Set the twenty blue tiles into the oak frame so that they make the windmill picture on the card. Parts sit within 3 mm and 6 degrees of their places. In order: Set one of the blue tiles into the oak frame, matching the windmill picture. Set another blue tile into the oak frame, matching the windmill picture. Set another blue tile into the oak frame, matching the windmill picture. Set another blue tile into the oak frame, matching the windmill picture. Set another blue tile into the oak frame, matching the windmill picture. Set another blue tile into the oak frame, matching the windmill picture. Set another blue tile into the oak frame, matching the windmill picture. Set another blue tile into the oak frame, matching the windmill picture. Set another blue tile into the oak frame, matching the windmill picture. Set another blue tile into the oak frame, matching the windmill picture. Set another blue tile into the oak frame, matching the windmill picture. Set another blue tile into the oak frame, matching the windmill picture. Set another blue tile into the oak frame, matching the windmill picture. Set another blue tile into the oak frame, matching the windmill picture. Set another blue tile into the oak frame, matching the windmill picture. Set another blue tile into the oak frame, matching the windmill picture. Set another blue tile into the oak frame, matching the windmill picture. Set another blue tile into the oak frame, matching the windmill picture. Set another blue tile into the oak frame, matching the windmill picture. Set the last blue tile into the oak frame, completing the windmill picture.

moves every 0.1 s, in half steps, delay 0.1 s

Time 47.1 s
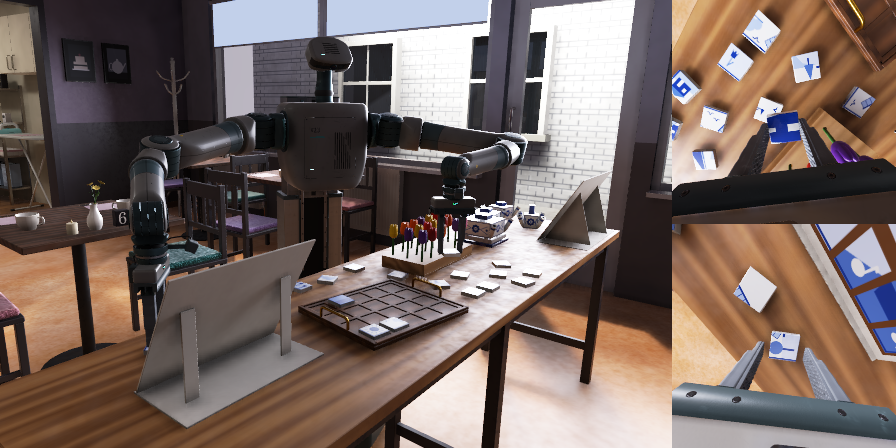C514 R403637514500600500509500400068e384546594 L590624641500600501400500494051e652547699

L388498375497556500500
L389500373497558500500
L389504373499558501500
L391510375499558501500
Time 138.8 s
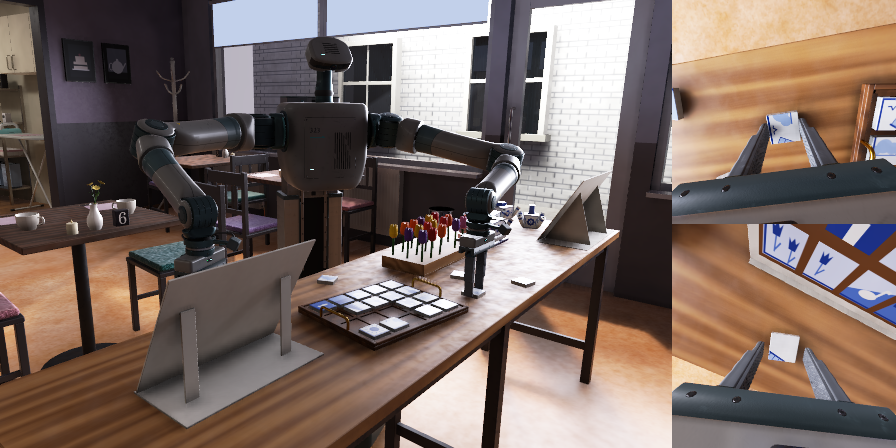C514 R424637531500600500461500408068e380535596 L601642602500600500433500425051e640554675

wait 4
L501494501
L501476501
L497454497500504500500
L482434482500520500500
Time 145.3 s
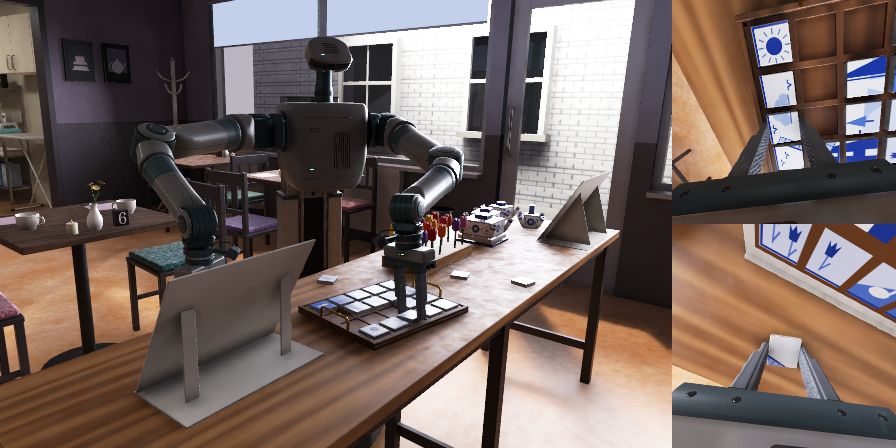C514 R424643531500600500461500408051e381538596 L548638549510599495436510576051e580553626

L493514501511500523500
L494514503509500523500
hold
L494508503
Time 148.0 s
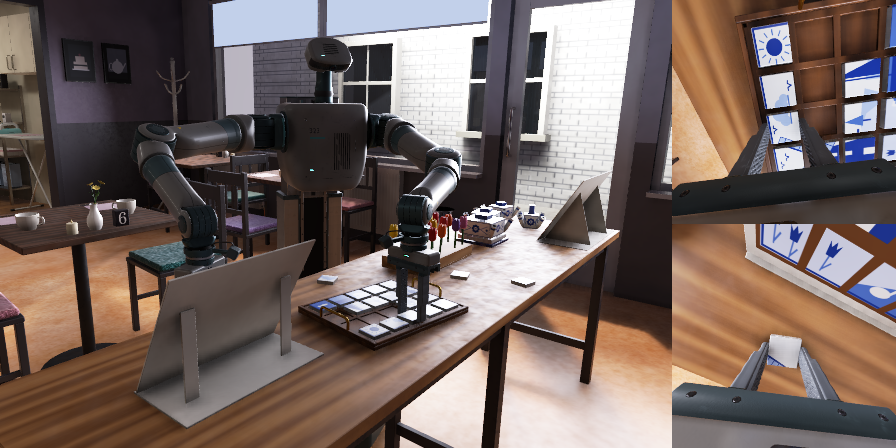C514 R424643531500600500461500408051e381538596 L548638548501600500436501577051e579554626

L504486504496500496500
L504502507490498482500
L497510506489500477500
L490510504
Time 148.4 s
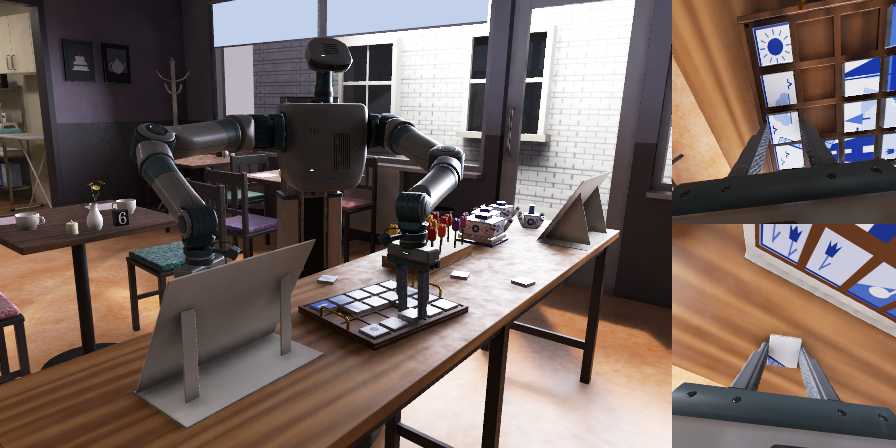C514 R424643531500600500461500408051e381538596 L549637549506600497436506576051e581552626

L486510503500500500500
L492514503507500518500
L496514501510500524500
L497512503507500518500
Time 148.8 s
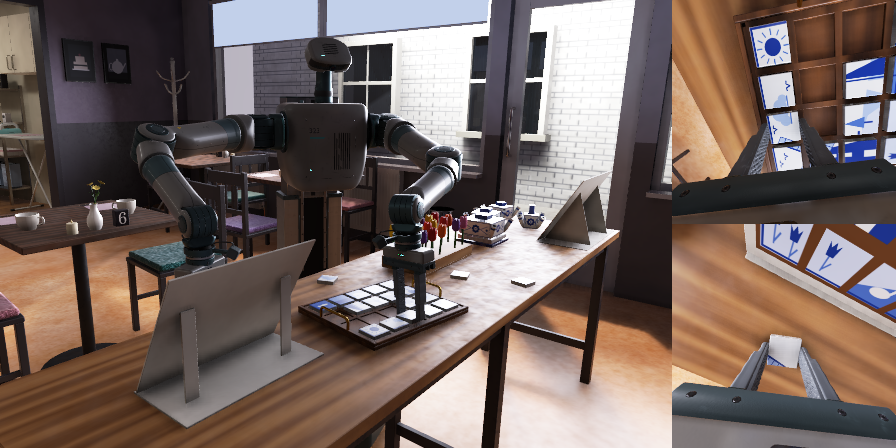C514 R424643531500600500461500408051e381538596 L548638549506600498436505576051e580553626

hold
hold
hold
hold
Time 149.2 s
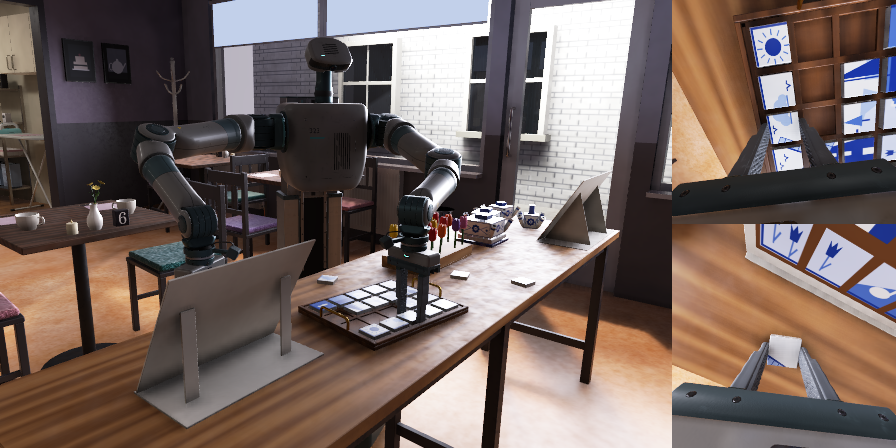C514 R424643531500600500461500408051e381538596 L548639549501600500436500577051e579554626

L496508501499500501510
L496508501499500501503
R501494501 L496504501
R501476501 L503486500
R504452504 L500468503
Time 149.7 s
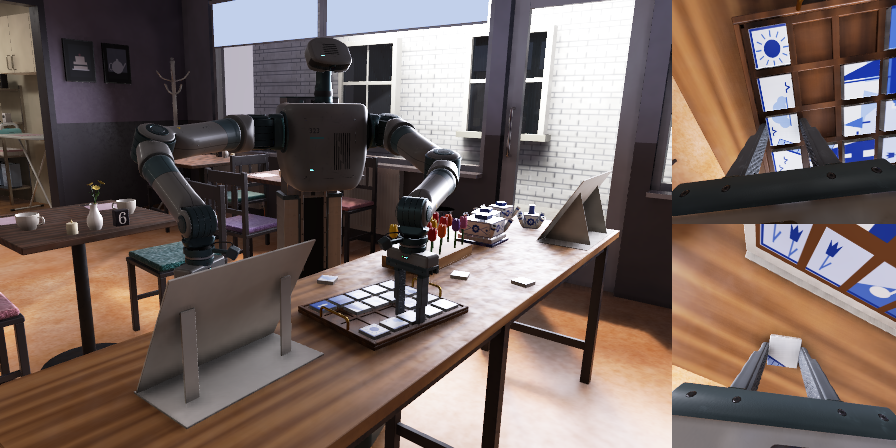C514 R424643531501600500461500408051e381538596 L547640548501600500436500577054e579555626

R520420508500502500500 L501444504e507470499
R540400517501506501500 L504432510e513460496
R578398524501512501500 L520434537500508500500
R613412533501516501500 L540446568500518500514
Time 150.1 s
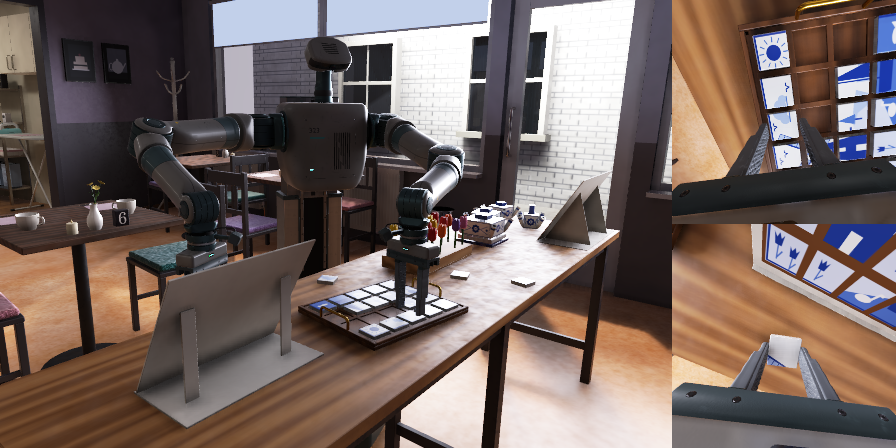C514 R427632532501600500460500408051e379533597 L547633549500600500436500577054e581550626

R642432539500518500500e565462466 L560462602501532501500
R656450545500518500500 L573476623501540501500
R660468546500518500500 L578488637501546501500
R659480547500516500500 L580496641501548501500
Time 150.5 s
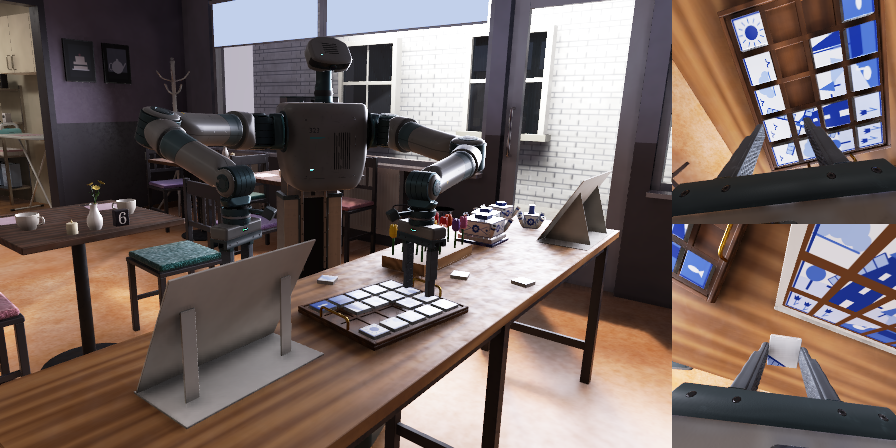C514 R448620537500600500451500413051e387526592 L556625562501600499448501585068e601545634

R660490546500516500500 L580500641503548500500e619492593
R660496546501516499500e620496461 L580504641503548500500
R661504547501518499500 L581506640503548500500
R663508546499518499500 L580510641503548500500
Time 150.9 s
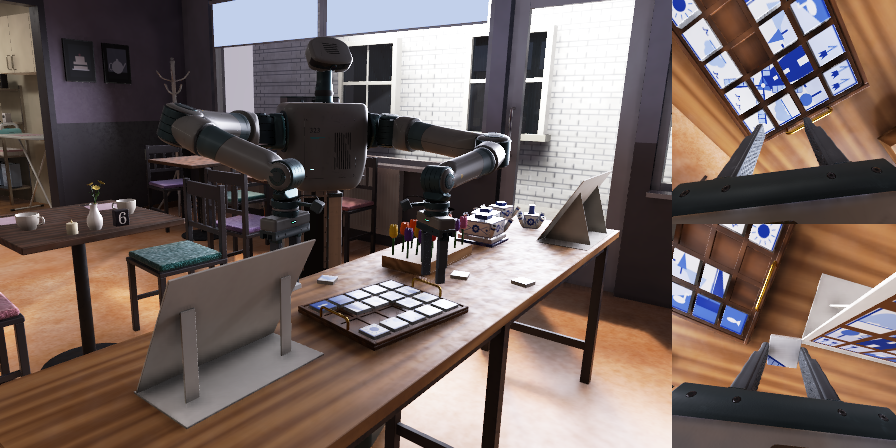C514 R475618545499600500443500418051e405524586 L569625585501600499473501596068e623543650

R661514547499518499500 L580514641503548500500
R660520546499518499500 L578516640503550500500
R657526546499518499500 L580518638503550500500
R656534545499518499500e647526499 L578522637503548500500
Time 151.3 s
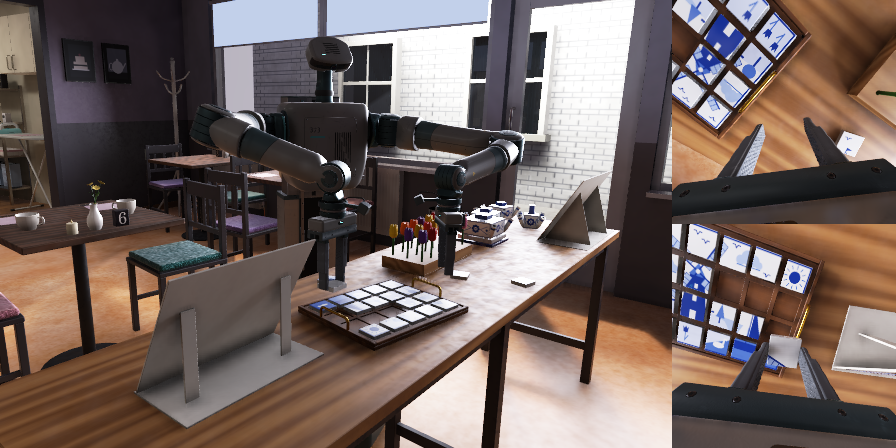C514 R502620552500600500434500425051e427525581 L583627608500600499501501600068e639543670

R652544543499516499500 L576528637503548500500
R643554540499516499500 L573534631503546500500
R612558532499514499500 L557538607501540501500
R574556522499512499500 L540536576500530500500
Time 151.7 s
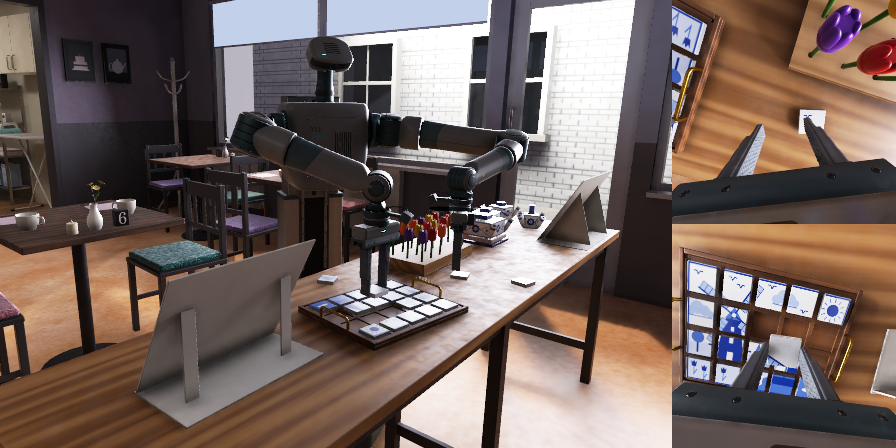C514 R529627559499600501427500432051e452530581 L596632631500600499529500596068e650544693

R535538510 L519524541501518499500
L506512517
hold
hold
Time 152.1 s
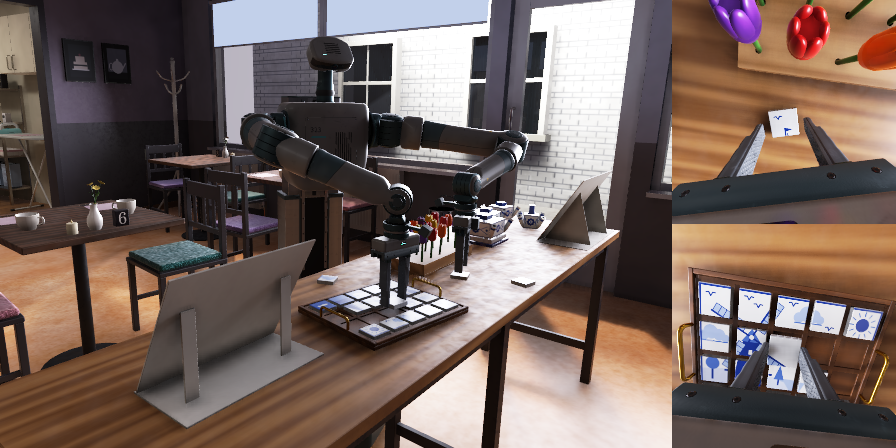C514 R539635562500600500423500436051e462537583 L601637640500600500542500591068e653545703

L499498501500500500500
hold
hold
hold
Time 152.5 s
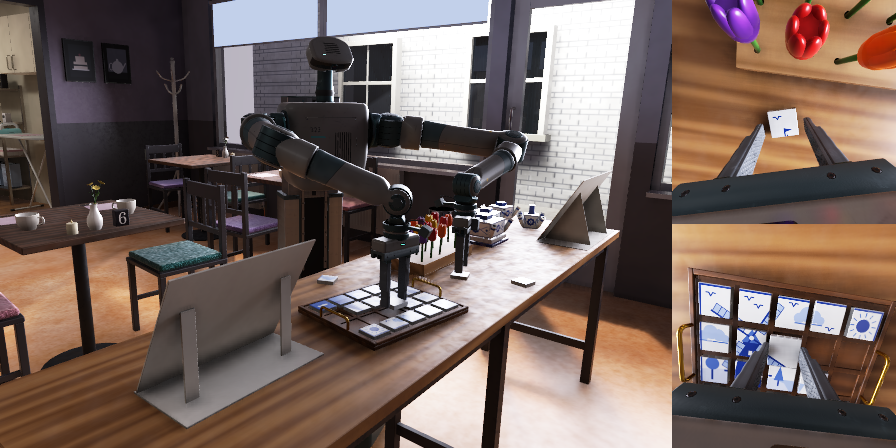C514 R539635562500600500423500436051e462537583 L602637641500600500542500591068e653545703

R494498500 L496496499
hold
hold
R496498501
hold
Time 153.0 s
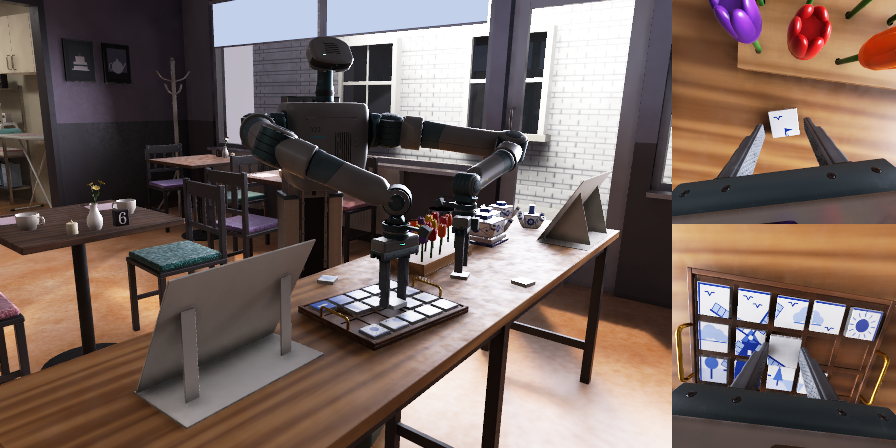C514 R538635562500600500423500436051e461537583 L601637640500600500542500591068e653545703

hold
R496512501513500493500 L499520501e499504493
R496522501524500487500 L496538501
R494524494523500489500 L496538501
R497516489510500496500 L494520500500500500474
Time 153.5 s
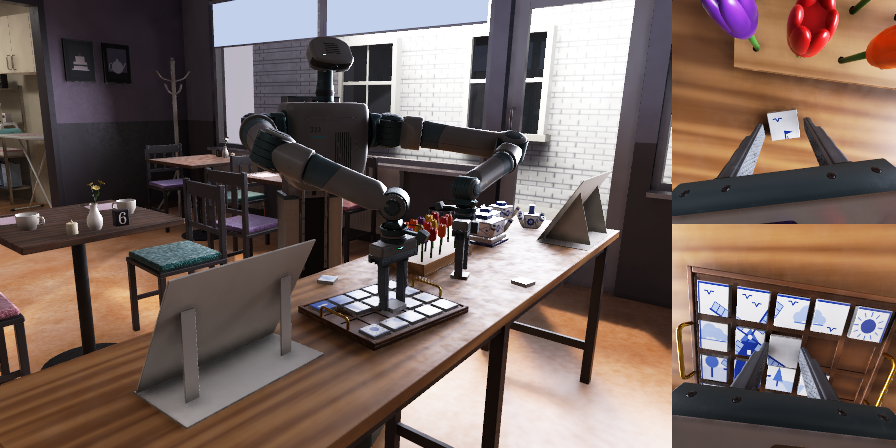C514 R538637562504600508424508436051e460540583 L601641640500600500542500591068e653546702

R499510493490500504500 L499504501
R499510499476500510500
R497508500477500509500
hold
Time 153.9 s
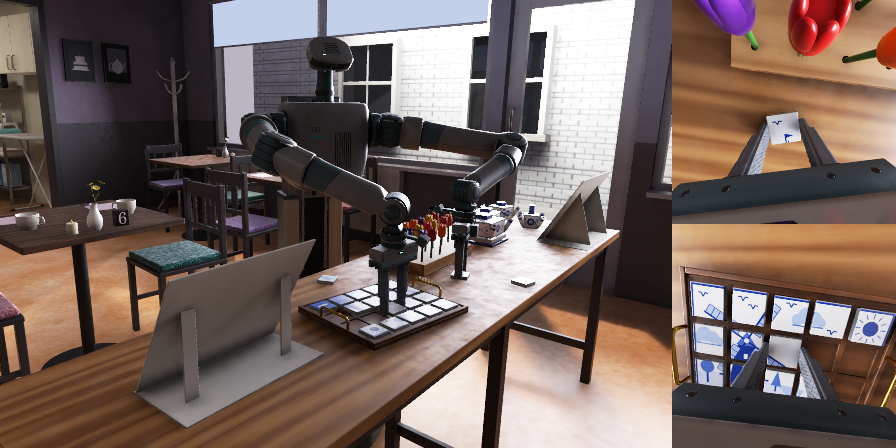C514 R538639561501600503423503436051e461541583 L601642641500600500542500591051e653547702

hold
hold
hold
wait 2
R496502499500500500510
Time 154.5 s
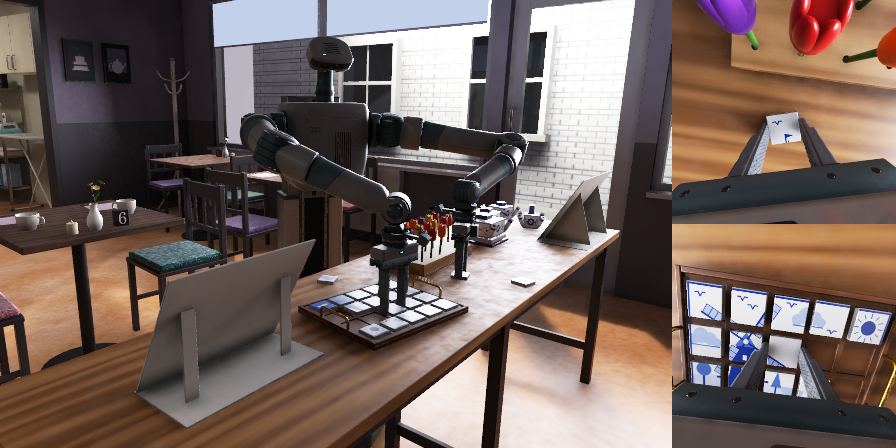C514 R538640561500600500423501436051e462540584 L601642640500600500542500591051e652547702

R496502499500500500503
R499492501
R500478503
R499456501 L499486501
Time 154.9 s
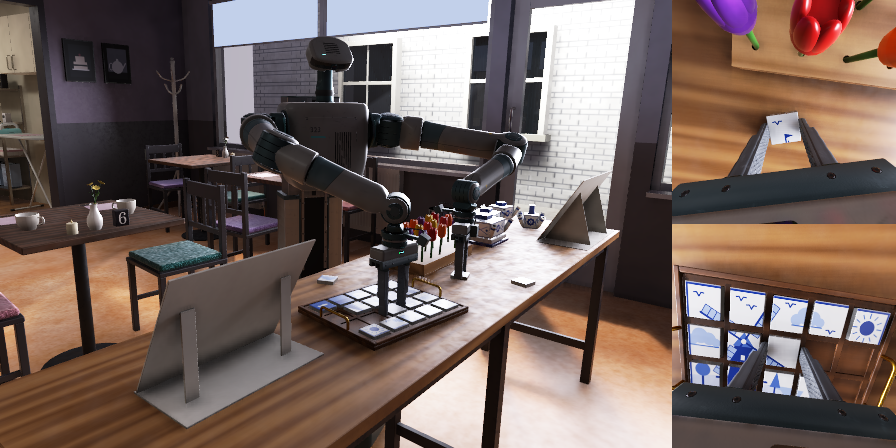C514 R538640560500600500423500436055e462540584 L601642640500600500542500591051e652547702

R499438501 L499466501
R487432518500496500500 L487444490500490500500
R468436547500490500500 L467432468500470500500
R445452581500482500514 L443432438500446500500
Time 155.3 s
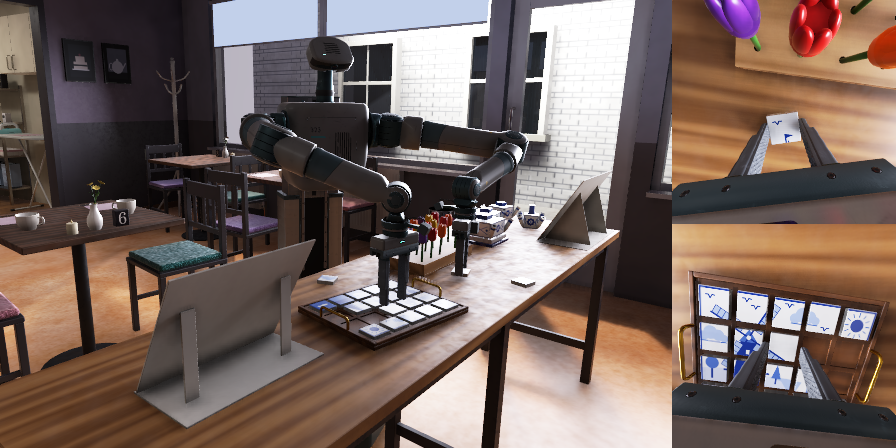C514 R538631561500600500423500436054e460535583 L601638640500600500541500591051e653545702

R428468606500476500500e428450490 L422444411500424500500e463488384
R417486623500470500500e429462492 L408460394500410500500e448498364
R413496633501468501500 L402472386500402500500
R413504636501468501500 L399480383500400500500
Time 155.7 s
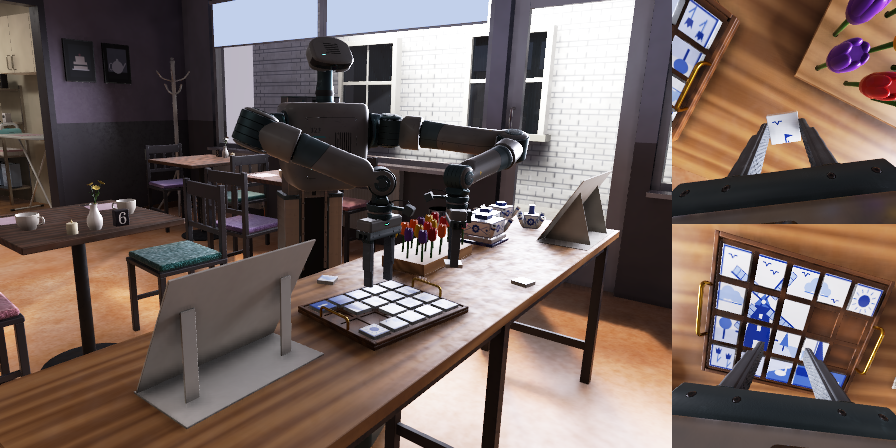C514 R528625576501600499432500427068e448526581 L590629627500600500504500600051e648543686

R413510636501468501500 L399486383500398500500
R413516636501468501500e459500499 L399490383499398499500
R412522635501468501500e467506499 L398494385497398500500
R414528635503466500500e476514499 L398496385497400500500
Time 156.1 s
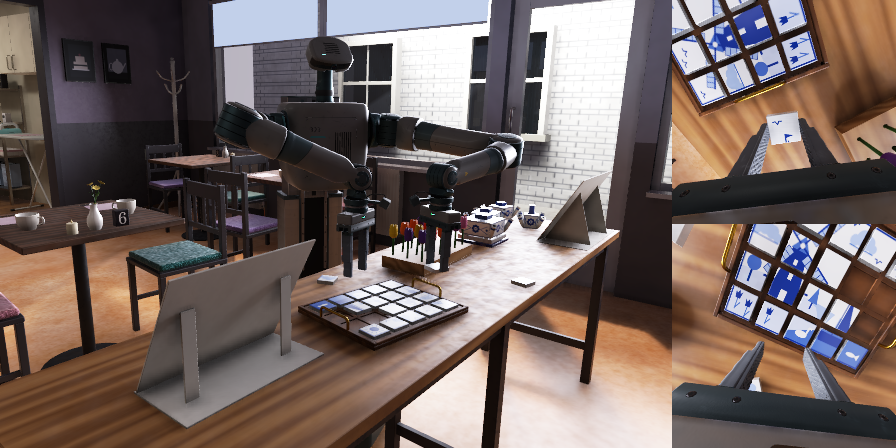C514 R514626599501600499447499415068e438524581 L573626607500600501447499585051e635546664

R416534633503466500500 L399498383497400500500
R426540618504470501500 L399502383497400500500e384516399
R442544589503476503500 L400506382499398499500e377516406
R465536555501484501500 L400508382497398500500e368518412
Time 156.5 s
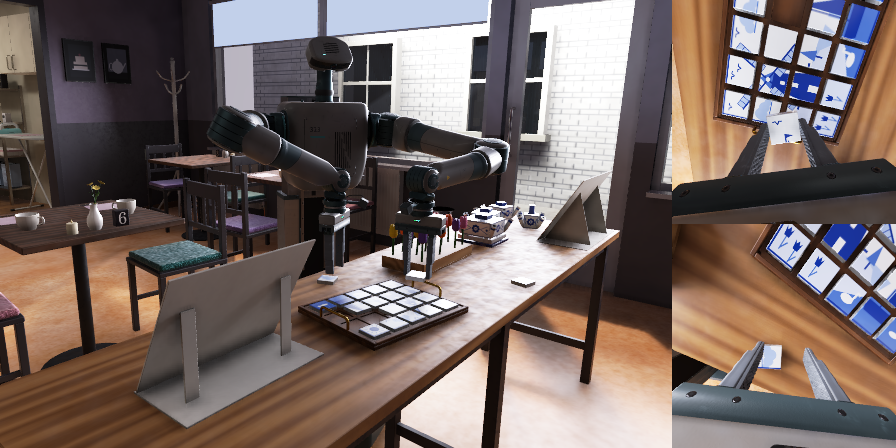C514 R500632620501600499464500407068e435527580 L556626587500600501409499541051e617548646

R483522528 L400512382497398500500e361516419
R494508511 L402516383496400499500
L403522384496400499500
L415528399496408499500
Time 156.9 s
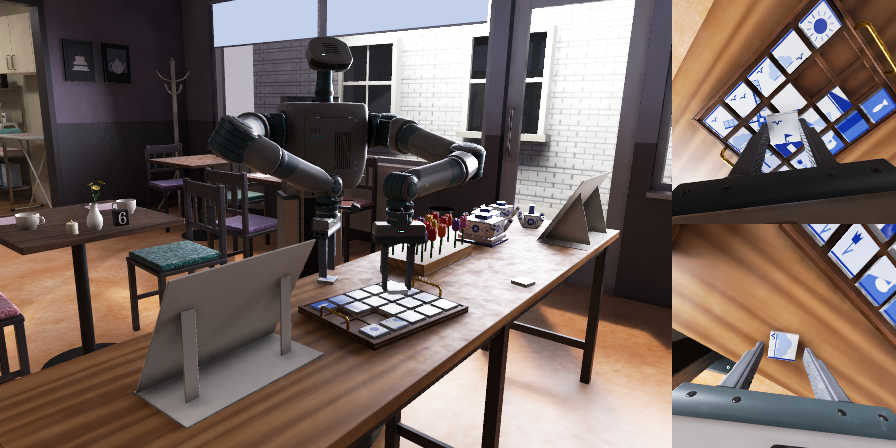C514 R495637627500600500471500404068e436532580 L539629567500600501401500483051e594551631

L436532423496424499500
L460528452496446499500
L483518477
hold
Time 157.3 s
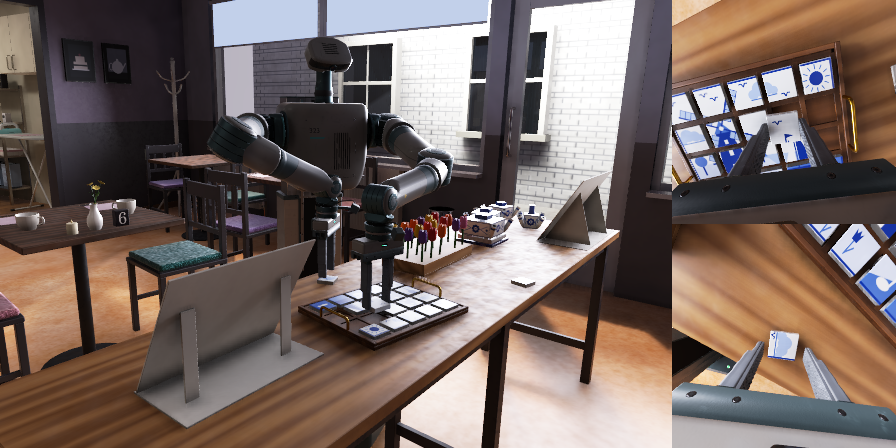C514 R495637627500600500471500404068e436532580 L526634553500600501420501440051e571555624

hold
hold
hold
hold
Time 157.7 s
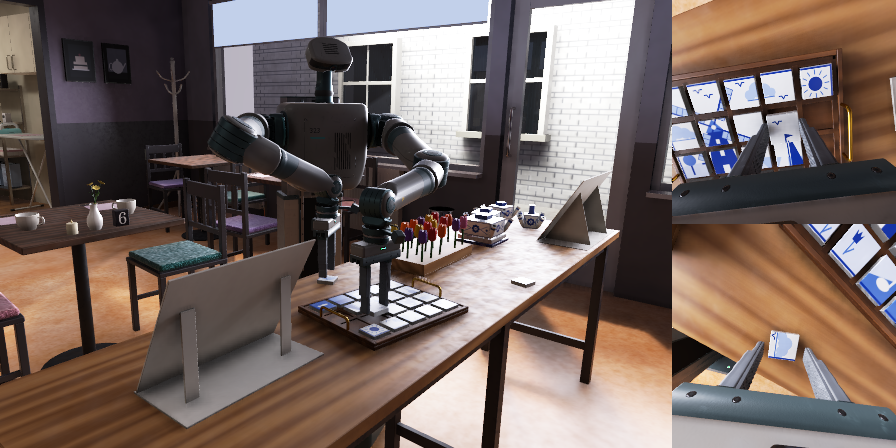C514 R495637627500600500471500404068e436532580 L525635551500600500423500436051e569555624

hold
R503500503 L504496504
hold
R504500504 L504496504
L503498503
hold
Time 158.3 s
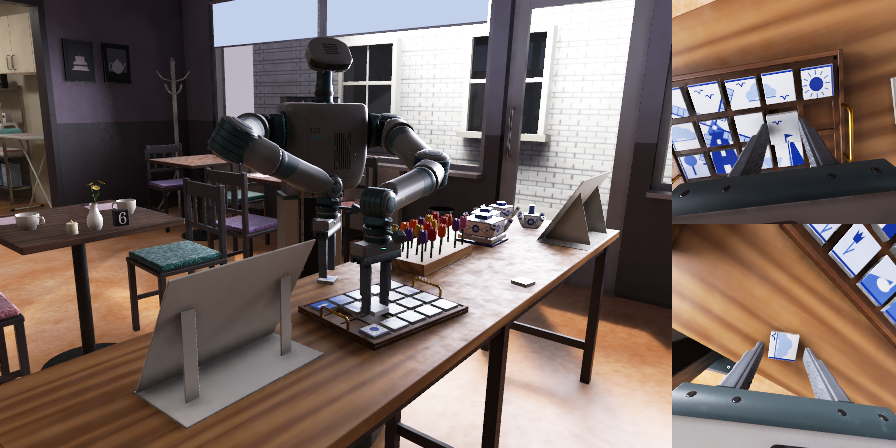C514 R496637627500600500471500404068e436533580 L526635552500600500423500436051e570555624

hold
hold
R500512503 L500506503508500497500
R500526503 L500514500517500491500
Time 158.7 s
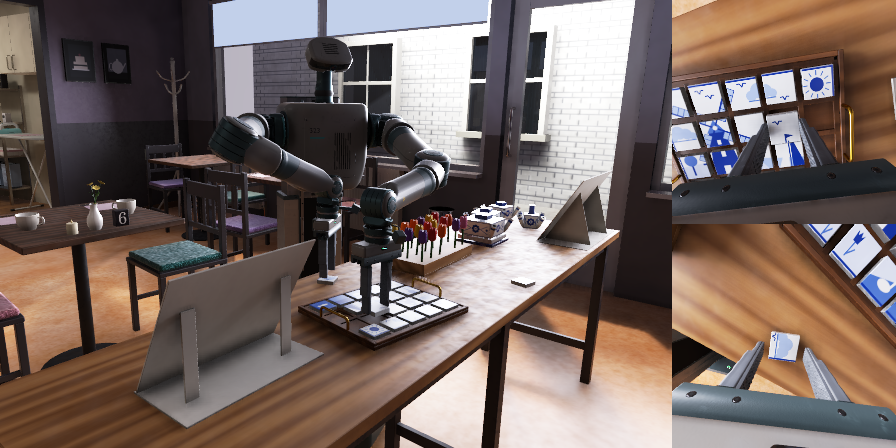C514 R496637627500600500471500404068e436533580 L526635552500600500423500436051e570555624

R500536503 L500520500523500489500
R500528500 L499516496517500491500
R499514501500500500474 L500510492506500497500
L503506492493500501500
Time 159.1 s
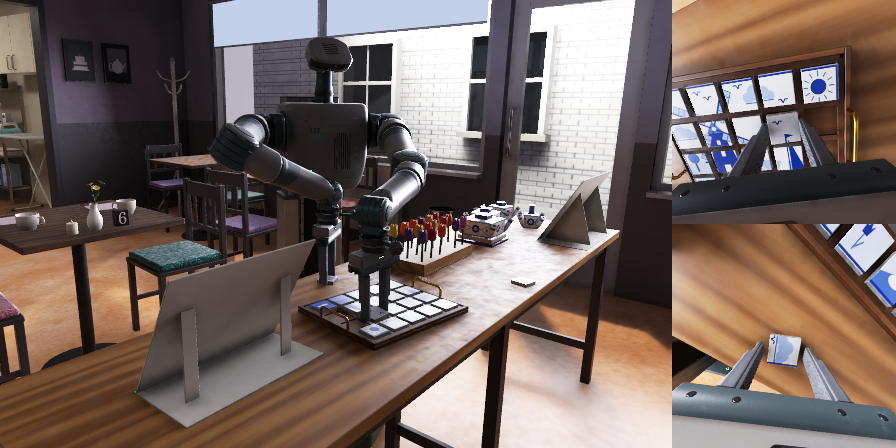C514 R496642627500600500471500404068e437537580 L526638550505599511423511437051e554556622

L503506497482500507500
L503510500476500510500
R503500500
hold
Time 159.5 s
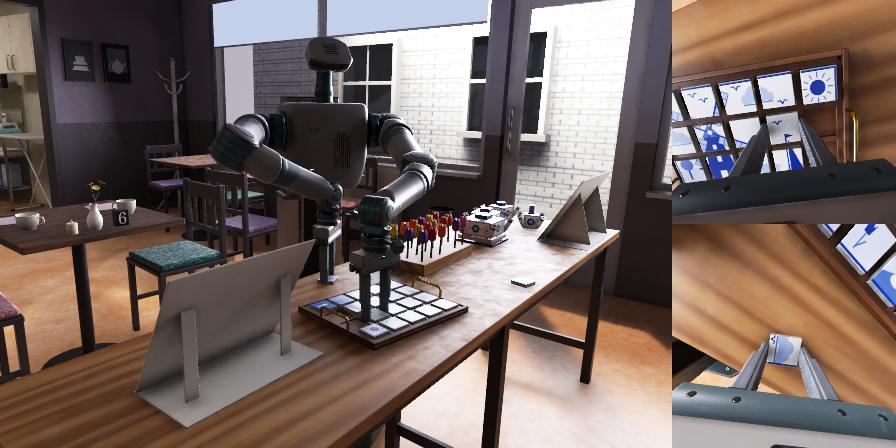C514 R496642628500600500471500404051e436538580 L526639550501600502423503436051e560557623

hold
hold
L503502500497498500510
L503502500497498500503
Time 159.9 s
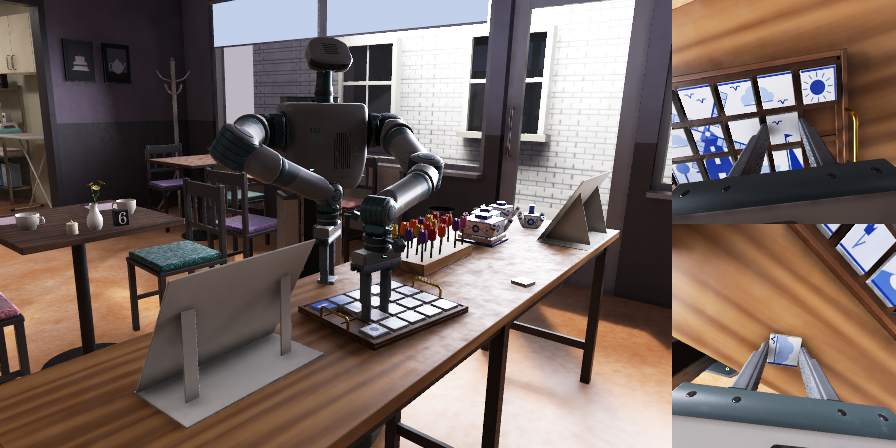C514 R496642627500600500471500404051e436538580 L526639550500600501423501436052e565558624

R501496501 L503500503
R500478503 L501484504e501490499
R501458499 L501466504e504478496
R504444484500494500500 L500444503e507468496
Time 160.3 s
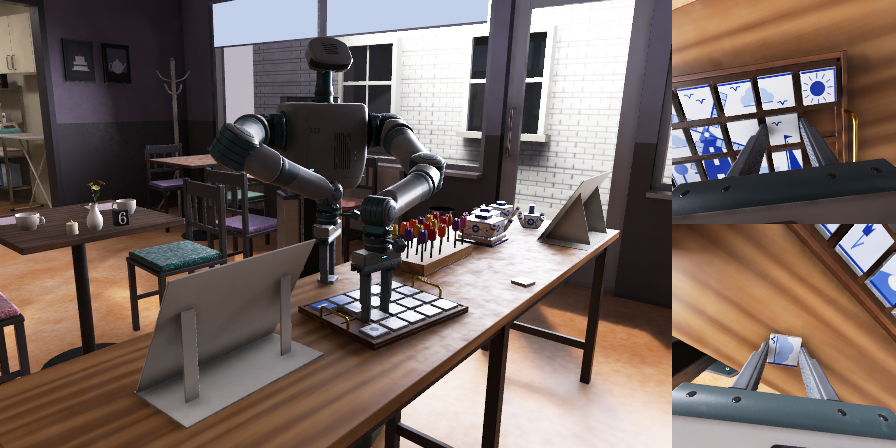C514 R496641627500600500471500404051e436537580 L526639550500600500424500436054e566558624

R510446465500488500500 L507432507e518462496
R514458441500480500500e480440503 L534436525
R518468422500474500500 L571446545501502501514
R522476412500472500500 L606464569501502501500
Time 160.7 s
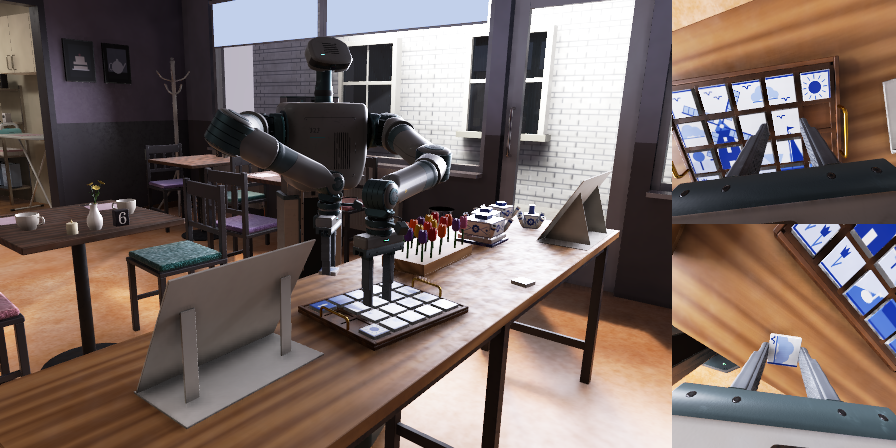C514 R497633621500600500478500402051e434528580 L529629552501600499424500436054e571551624

R524480408499470501500 L628476581
R524484408497470500500 L638486591501502501500
R521486408497470500500e492482503 L642492593e646496577
R521488408499470499500e493488501 L642498596
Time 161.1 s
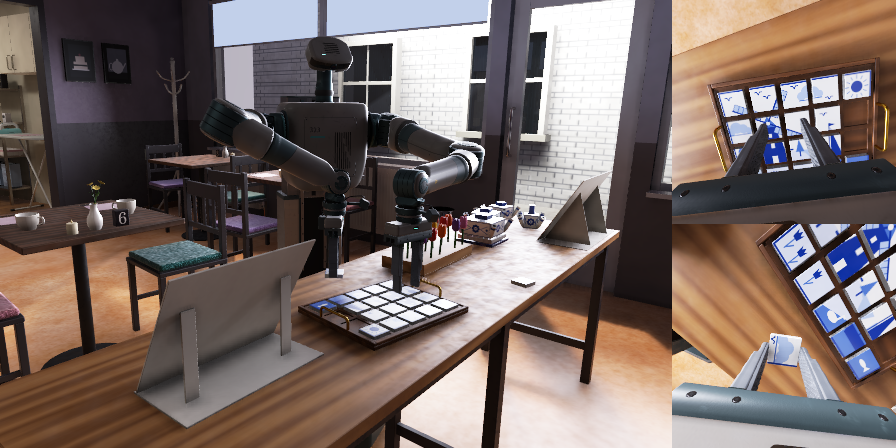C514 R501630605500600500496500400051e431522581 L549625564500600499423499437068e596550632

R521490408499470499500e501492501 L643500594503502500500
R522492407499470499500 L642504596
R521494408497470500500 L643506594
R519496407499470501500 L642506593500502500500
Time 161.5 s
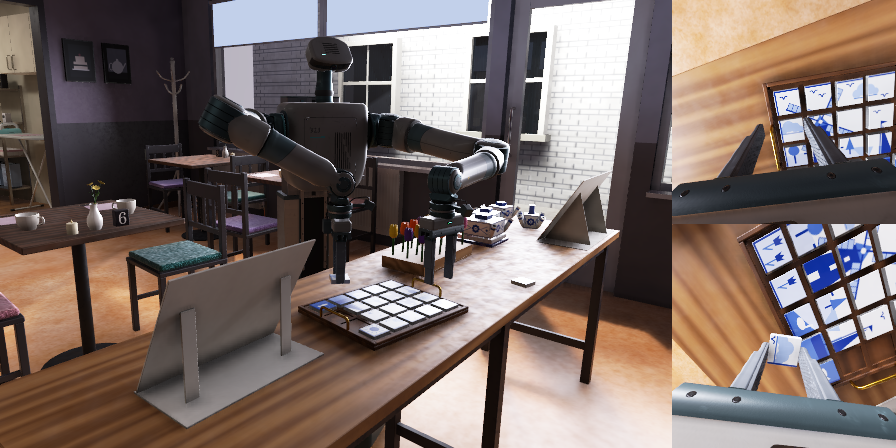C514 R504629589500600500513500401051e430520581 L573625580500600499422500437068e619548647

R519496407499470501500 L642508593
R519498407500470500500 L639508593501504499500e583494610
R521500408499470499500 L639510593503502500500e574494613
R521502408499468499500 L638512591503502500500e566492613
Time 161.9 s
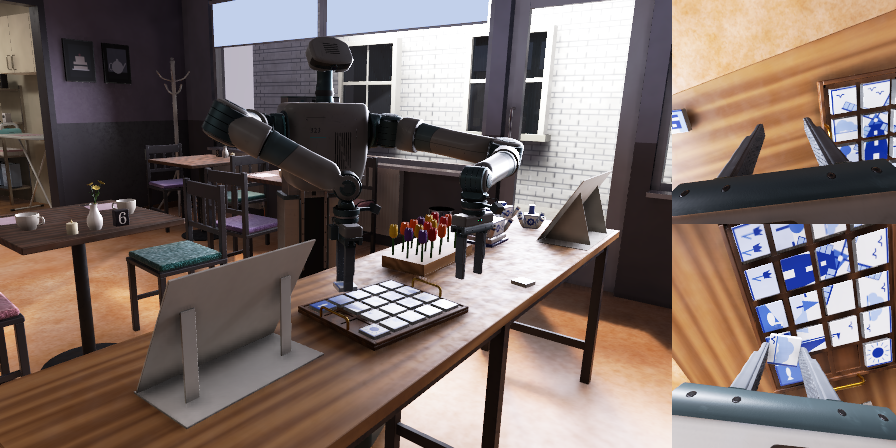C514 R508628573499600501531501405051e432522581 L598627595500600499421499439068e637549667

R519504407499468499500 L638514591e559492614
R519506407499470499500 L639516590501502499500
R518510408499470499500 L639518590
R521514408497470500500 L636524590500502500500
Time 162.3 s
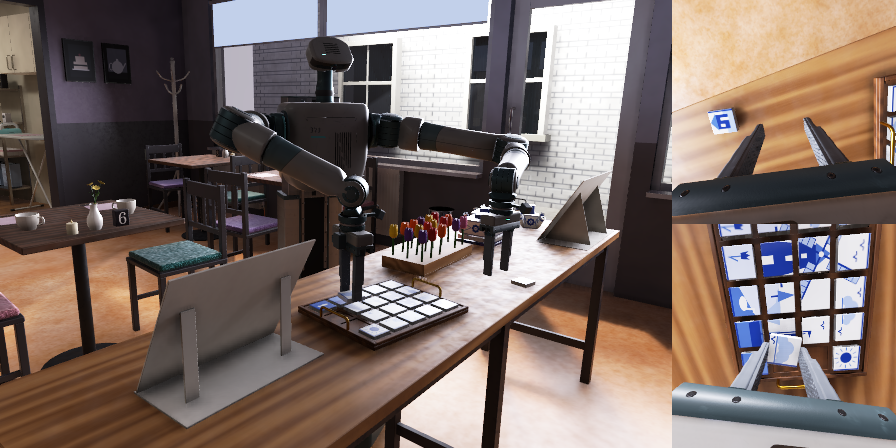C514 R511629557500600501547501412051e436526581 L621629610500600500421500439068e648547687

R518520414497470500500 L632528586500502500500
R515522431497474500500 L608532573
R508524452497480500500 L578532552
R501518476 L541522530
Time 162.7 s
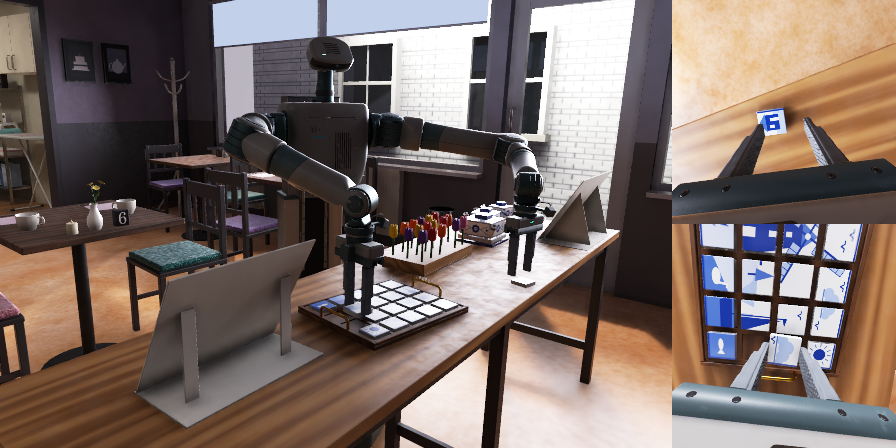C514 R515633543500600501561501421051e444533581 L643635623499600500420499440068e653547705

R499510490
R499500499499498499500
hold
hold
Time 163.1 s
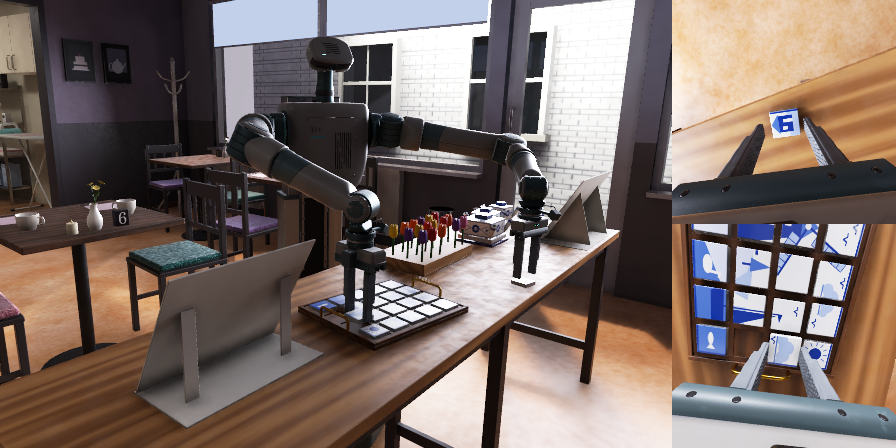C514 R515635541500600500564500423051e446536581 L646637626499600500420499440068e654548708

R499498501
hold
L497498500
R496498501 L494498500
L493498499
hold
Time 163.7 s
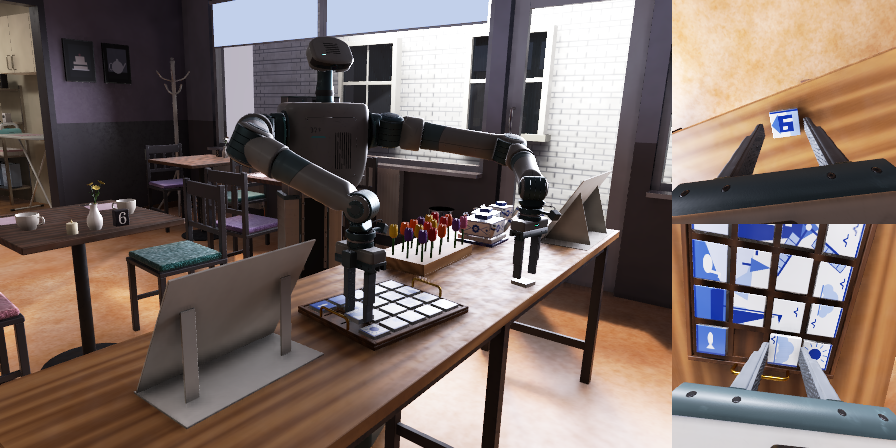C514 R515635541500600500564500423051e446536581 L646637626500600500420500440068e654548708

hold
hold
R494510500494500486500 L499518501
R490522499489500475500 L499536501e496510484
R483524500 L499536501
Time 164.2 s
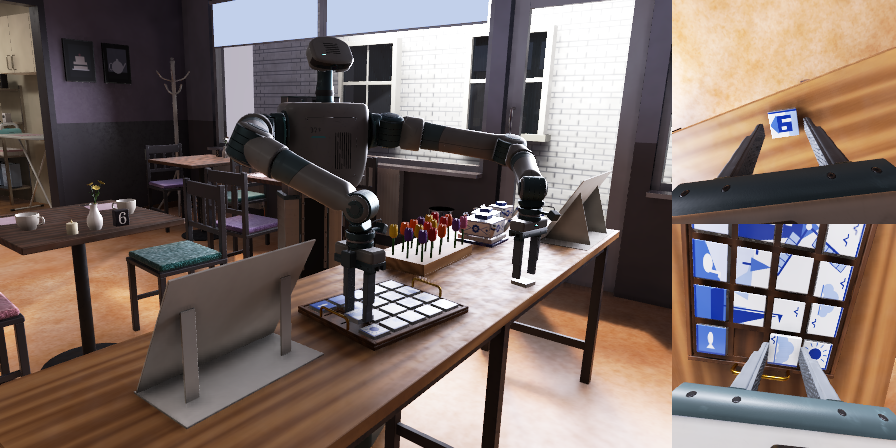C514 R515635541501600499564498424051e445536581 L646638625500600500420500440068e654548708

R480514500497500489500 L497518500500500500474
R487508501506500508500 L497502500
R494512500511500523500
R497510500509500523500
